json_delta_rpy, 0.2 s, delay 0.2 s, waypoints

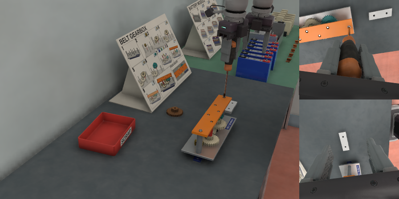R 342 -279 1080, 1 0 -100, -100 0 -1, 62. L 383 -67 1109, 0 0 -100, -36 -93 0, 33. Base. Camera 127 1055 1541, 38 -79 -47, -90 -45 2

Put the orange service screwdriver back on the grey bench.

{"right": {"position": {"x": -0.2, "y": -0.1, "z": 0.1}, "rotation": {"roll": 0.5, "pitch": 0.3, "yaw": -0.4}, "grip": 0.64}, "left": {"position": {"x": 0.2, "y": 0.6, "z": 6.0}, "rotation": {"roll": -0.1, "pitch": 0.0, "yaw": -1.6}, "grip": 0.23}, "base": {"forward": 0.6, "left": -0.8, "turn_left": -0.1}}
